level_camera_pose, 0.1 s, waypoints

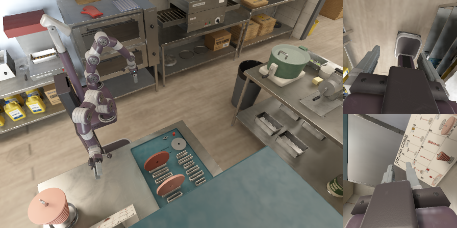R -429 1133 530, 37 -4 -93, -47 86 -22, 30. L -342 1169 1483, 0 100 0, 45 0 -89, 94. Base. Camera 1398, 0 75 67, 100 0 0
R393783382537496407453586478030 L414792621500600500545500411094 B500500500

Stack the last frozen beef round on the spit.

R399784384550498414449580468031
